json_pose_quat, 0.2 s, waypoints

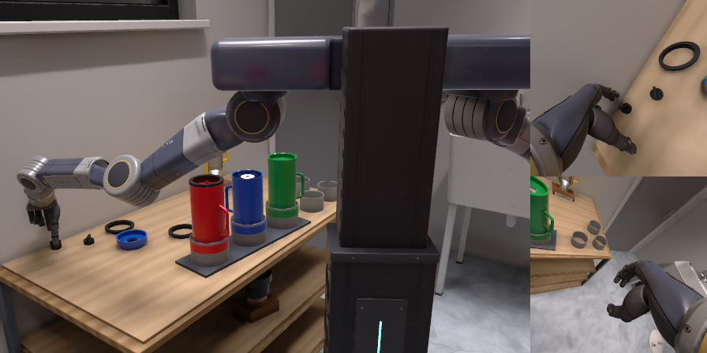R 476 -184 279, 0 0 -100, 96 28 0, 43, tips 15 17 124, 24 76 125, 6 76 125, -10 40 66, -22 39 59. L 324 789 68, 0 0 -100, -87 -49 0, 96, tips 15 10 124, 24 -104 125, 7 -104 125, -10 -40 66, -21 -39 60. Base. Camera -827 140 615, 95 6 -31, 6 -100 -1
{"right": {"position": [0.476, -0.184, 0.279], "rotation": [0.001, 0.601, 0.799, -0.001], "gripper": 0.043, "thumb": [0.015, 0.017, 0.124], "index": [0.024, 0.076, 0.125], "middle": [0.006, 0.076, 0.125], "ring": [-0.010, 0.040, 0.066], "little": [-0.022, 0.039, 0.059]}, "left": {"position": [0.324, 0.789, 0.068], "rotation": [0.001, -0.864, 0.503, -0.002], "gripper": 0.096, "thumb": [0.015, 0.010, 0.124], "index": [0.024, -0.104, 0.125], "middle": [0.007, -0.104, 0.125], "ring": [-0.010, -0.040, 0.066], "little": [-0.021, -0.039, 0.060]}, "base": [0.000, 0.000, 0.000]}

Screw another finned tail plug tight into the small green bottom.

{"right": {"gripper": 0.044, "thumb": [0.015, 0.018, 0.124], "middle": [0.006, 0.075, 0.125], "ring": [-0.010, 0.040, 0.065], "little": [-0.021, 0.039, 0.060]}, "left": {"position": [0.323, 0.789, 0.053], "rotation": [0.000, -0.864, 0.504, -0.002], "thumb": [0.015, 0.011, 0.124], "index": [0.023, -0.104, 0.125]}}
